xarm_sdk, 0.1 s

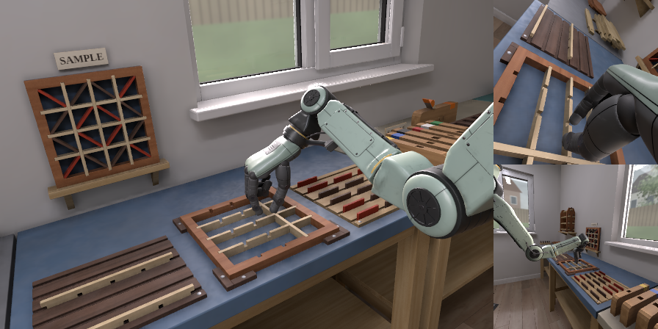R 570 -305 52, 9 3 -100, 83 55 9, 5, tips 19 39 149, 21 73 150, 8 52 87, -14 49 79. Base. Camera 319 378 449, 36 -86 -37, -93 -36 -9
arm.set_servo_cartesian([569.9, -304.9, 51.9, 175.0, 1.5, 123.5])
arm.set_gripper_position(36)
arm.move_thumb(19.2, 38.6, 148.6)
arm.move_index(21.0, 73.4, 150.3)
arm.move_middle(7.8, 51.7, 87.3)
arm.move_ring(-13.5, 48.5, 78.9)
base.move(0.0, 0.0, 0.0)

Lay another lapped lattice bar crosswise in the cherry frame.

arm.set_servo_cartesian([597.5, -271.7, 56.8, 174.7, 0.9, 114.5])
arm.set_gripper_position(33)
arm.move_thumb(19.3, 37.9, 148.6)
arm.move_index(21.0, 73.6, 150.3)
arm.move_middle(7.8, 52.7, 89.4)
arm.move_ring(-13.5, 48.6, 79.2)
